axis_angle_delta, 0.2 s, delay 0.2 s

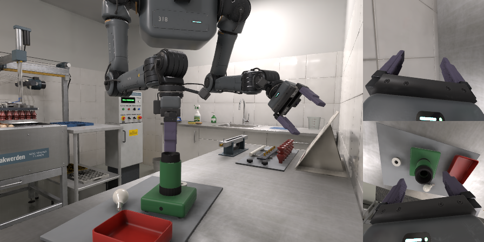R 382 -77 181, 0 0 -100, 98 -18 0, 94. L 415 301 254, 81 11 -58, -54 -26 -80, 94. Base. Camera 957 -158 282, -98 18 -7, 18 98 1

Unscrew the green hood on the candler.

right position: 0.2 0.1 -4.0; rotation: 0.00 0.00 -1.00 45.9; gripper: 8.0
left position: 0.0 0.0 0.0
base: 0.0 0.0 0.0
